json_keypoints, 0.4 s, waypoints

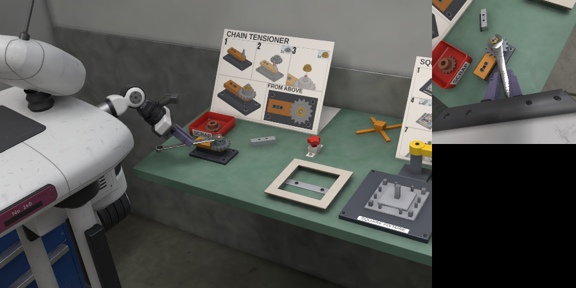R 690 193 84, 47 -42 -78, -63 -78 4, 17. Base. Camera -322 -1034 1000, 58 63 -51, 68 -72 -12
{"arm": {"points": [634.1, 242.8, 177.0, 702.1, 207.2, 82.9, 678.7, 178.4, 84.2]}, "base": [0.0, 0.0, 0.000]}

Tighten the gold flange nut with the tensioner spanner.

{"arm": {"points": [671.1, 279.2, 177.7, 727.3, 225.6, 85.6, 711.7, 213.0, 85.5]}, "base": [0.2, 0.0, 0.000]}
